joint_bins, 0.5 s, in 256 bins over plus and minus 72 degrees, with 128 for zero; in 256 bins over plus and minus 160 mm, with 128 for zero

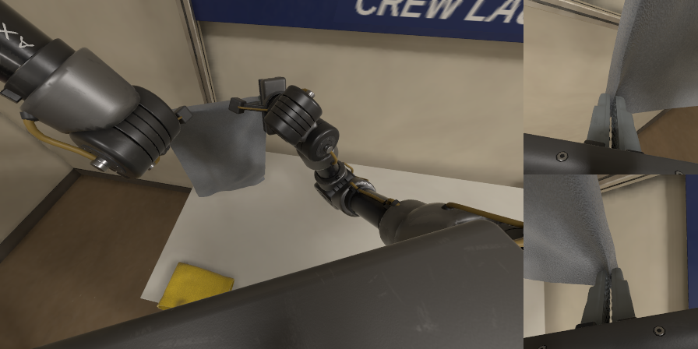R joints 42 8 -32 137 -12 -114 -46, 550 -131 1314, 90 0 -43, 43 0 90, 5. L joints 136 -6 -135 138 -75 -44 146, 548 131 1314, 91 0 -42, -42 0 -91, 5. Torso joints 918. Base. Head -14 54. Camera 121 -18 1604, 56 -14 -81, -25 -97 0

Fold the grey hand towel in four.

128 128 128 128 128 128 128 12 128 128 128 128 128 128 128 13 128 128 128 128 128 128
